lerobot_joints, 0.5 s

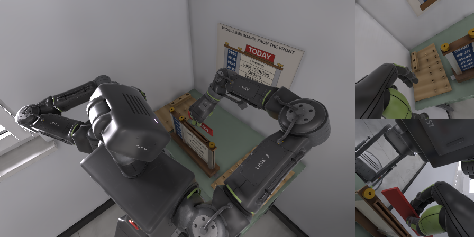R joints 120 16 -111 93 -25 71 58, 359 41 335, 15 34 -93, -99 13 -11, 2, tips 16 37 125, 24 55 125, 7 53 125, -10 43 56, -22 42 51. L joints 78 114 -65 141 85 -63 31, 302 384 302, 0 0 -100, -100 1 0, 60, tips 15 -9 124, 24 -84 126, 6 -84 125, -10 -40 66, -22 -39 59. Torso joints 429. Base. Camera -59 -276 939, 47 50 -73, 63 -77 -12
{"right_j1.pos": 119.6, "right_j2.pos": 16.5, "right_j3.pos": -110.6, "right_j4.pos": 93.4, "right_j5.pos": -24.9, "right_j6.pos": 71.4, "right_j7.pos": 58.0, "right_grip.pos": 2, "right_thumb_x.pos": 15.5, "right_thumb_y.pos": 37.3, "right_thumb_z.pos": 124.6, "right_index_x.pos": 23.7, "right_index_y.pos": 54.8, "right_index_z.pos": 125.1, "right_middle_x.pos": 6.8, "right_middle_y.pos": 52.8, "right_middle_z.pos": 125.1, "right_ring_x.pos": -10.0, "right_ring_y.pos": 42.9, "right_ring_z.pos": 56.2, "right_little_x.pos": -21.8, "right_little_y.pos": 41.7, "right_little_z.pos": 50.7, "left_j1.pos": 78.1, "left_j2.pos": 114.1, "left_j3.pos": -65.2, "left_j4.pos": 140.5, "left_j5.pos": 85.2, "left_j6.pos": -62.8, "left_j7.pos": 31.5, "left_grip.pos": 63, "left_thumb_x.pos": 15.0, "left_thumb_y.pos": -9.3, "left_thumb_z.pos": 124.2, "left_index_x.pos": 24.0, "left_index_y.pos": -84.3, "left_index_z.pos": 125.7, "left_middle_x.pos": 6.0, "left_middle_y.pos": -84.4, "left_middle_z.pos": 125.3, "left_ring_x.pos": -9.7, "left_ring_y.pos": -40.3, "left_ring_z.pos": 66.2, "left_little_x.pos": -21.6, "left_little_y.pos": -38.8, "left_little_z.pos": 59.3, "t1.pos": 428.5, "forward.pos": 0.0, "left.pos": 0.0, "turn_left.pos": 0.0}

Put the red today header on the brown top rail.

{"right_j1.pos": 114.8, "right_j2.pos": 11.8, "right_j3.pos": -113.1, "right_j4.pos": 92.9, "right_j5.pos": -27.9, "right_j6.pos": 61.8, "right_j7.pos": 60.3, "right_grip.pos": 0, "right_thumb_x.pos": 16.1, "right_thumb_y.pos": 49.4, "right_thumb_z.pos": 120.7, "right_index_x.pos": 22.7, "right_index_y.pos": 50.4, "right_index_z.pos": 123.4, "right_middle_x.pos": 6.0, "right_middle_y.pos": 46.3, "right_middle_z.pos": 121.7, "right_ring_x.pos": -10.1, "right_ring_y.pos": 43.1, "right_ring_z.pos": 56.1, "right_little_x.pos": -21.4, "right_little_y.pos": 41.7, "right_little_z.pos": 50.7, "left_j1.pos": 78.1, "left_j2.pos": 114.0, "left_j3.pos": -65.1, "left_j4.pos": 140.7, "left_j5.pos": 85.2, "left_j6.pos": -62.9, "left_j7.pos": 31.6, "left_grip.pos": 63, "left_thumb_x.pos": 15.0, "left_thumb_y.pos": -9.3, "left_thumb_z.pos": 124.2, "left_index_x.pos": 23.9, "left_index_y.pos": -84.5, "left_index_z.pos": 125.7, "left_middle_x.pos": 6.0, "left_middle_y.pos": -84.6, "left_middle_z.pos": 125.3, "left_ring_x.pos": -9.7, "left_ring_y.pos": -40.3, "left_ring_z.pos": 66.3, "left_little_x.pos": -21.4, "left_little_y.pos": -38.9, "left_little_z.pos": 58.4, "t1.pos": 428.3, "forward.pos": -0.1, "left.pos": -0.2, "turn_left.pos": 0.0}
